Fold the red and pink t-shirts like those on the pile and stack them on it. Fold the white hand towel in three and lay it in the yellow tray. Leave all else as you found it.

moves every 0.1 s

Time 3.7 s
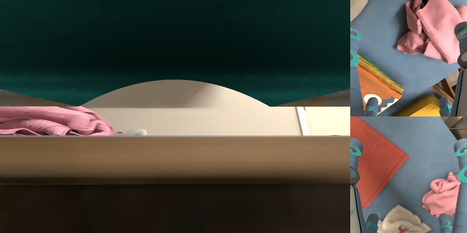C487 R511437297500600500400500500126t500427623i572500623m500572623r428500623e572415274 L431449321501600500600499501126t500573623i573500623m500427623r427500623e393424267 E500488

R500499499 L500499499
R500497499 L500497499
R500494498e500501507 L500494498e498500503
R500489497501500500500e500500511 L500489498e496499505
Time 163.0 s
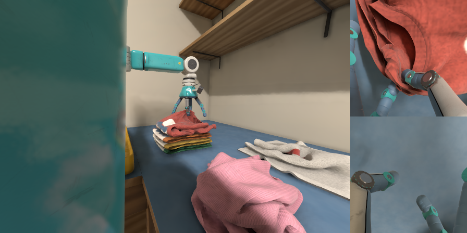C508 R630509210500600499403500476034t500476623i591500613m500524623r404500609e603455143 L514518387500600500469500405003t500497620i575500622m500481621r425500622e448464359 E560509

L503499508500488500500
L503499508500488500500
L503500507500488500500
L503501507500488500500
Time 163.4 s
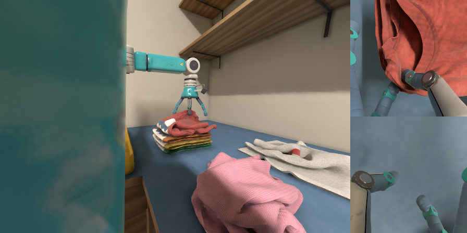C508 R630509210500600499403500476034t500476623i591500613m500524623r404500609e603455143 L516518390500600500484500401003t500497620i575500622m500481621r425500622e451465360 E560509

L503502507500489500500
L503503507500489500500
L503504507501488500500
L503504507501488500500
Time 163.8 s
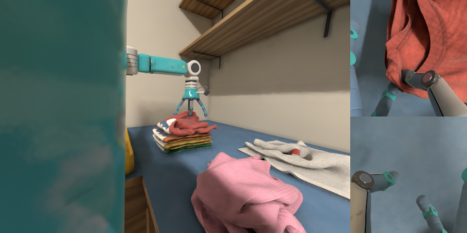C508 R630509210500600499403500476034t500476623i591500613m500524623r404500609e603455143 L517520394500600500504500400003t500497620i575500622m500481621r425500622e454466360 E560509

L503505507500488500500
L503505506500489500500
L501503504
L500500501500498499500
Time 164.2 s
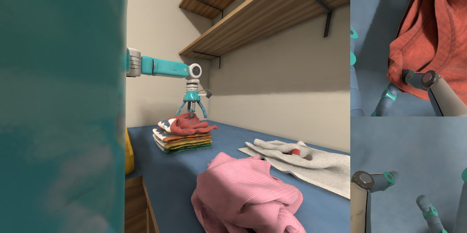C508 R630509210500600499403500476034t500476623i591500613m500524623r404500609e603455143 L519522397500600500518500402002t500497620i575500622m500481621r425500622e457468361 E560509

hold
hold
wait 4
L499499500
L498503499500501500500
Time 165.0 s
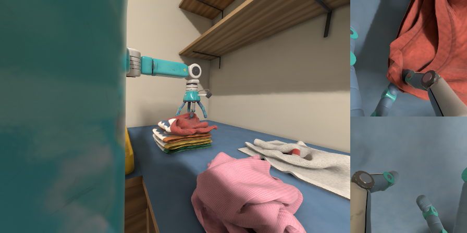C508 R630509210500600499403500476034t500476623i591500613m500524623r404500609e603455143 L519523397500600500518500402002t500497620i575500622m500481621r425500622e456468361 E560509

L497506498500503500500
L497507498500504500500
L498507498500504500500e499500500
L498505498500503500500e500498500
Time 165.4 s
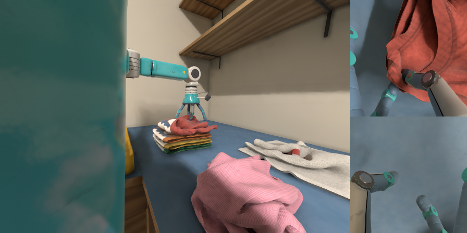C508 R630509210500600499403500476034t500476623i591500613m500524623r404500609e603455143 L518525396500600500514500401002t500497620i575500622m500481621r425500622e456469361 E560509

L498502499500503500500
hold
L499500500
hold
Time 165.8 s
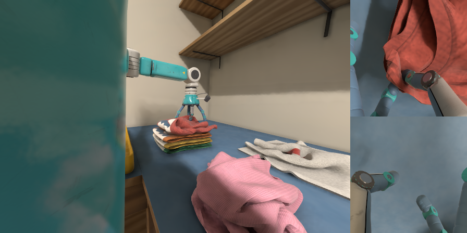C508 R630509210500600499403500476034t500476623i591500613m500524623r404500609e603455143 L518527396500600500510500401002t500497620i575500622m500481621r425500622e455468361 E560509

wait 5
Lm500533477
Lt500487488i503500499m500528483r497500498
Lt500509499i512500494m500508495r489500494
Lt500533503i519500489m500487501r483500490
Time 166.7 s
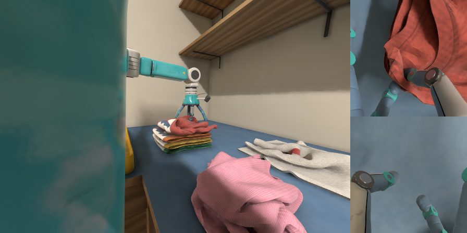C508 R630509210500600499403500476034t500476623i591500613m500524623r404500609e603455143 L518527396500600500510500401006t500503620i582500619m500484620r419500619e455468361 E560509

L499498500500501500500t500536503i515500491m500480503
Lt500531502i510500492m500476504r489500492
Lt500515500i505500495m500487502r494500495
Lt500505500m500496500r496500496
